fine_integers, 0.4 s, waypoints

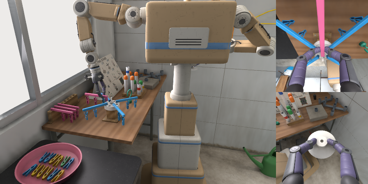R 339 -119 234, 49 58 -65, 76 -64 0, 27, tips 0 -22 146, 0 21 147. L -40 474 150, -6 -21 -98, 98 -21 -2, 5, tips 0 12 145, 0 -9 146. Base. Camera -1175 173 648, 92 7 -38, 7 -100 -1
33872,-11914,23377,-23293,-10813,-10755,2658,0,-2211,14616,0,2107,14686,-3979,47449,14964,23369,18923,-2751,470,0,1242,14481,0,-888,14562,0,0,0

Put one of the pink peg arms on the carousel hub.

33849,-11863,23396,-23210,-10857,-10859,1150,0,-1523,14424,0,1206,14419,-4200,47424,14454,23271,19035,-2889,0,0,-1907,12465,0,3387,11116,-14,33,-2
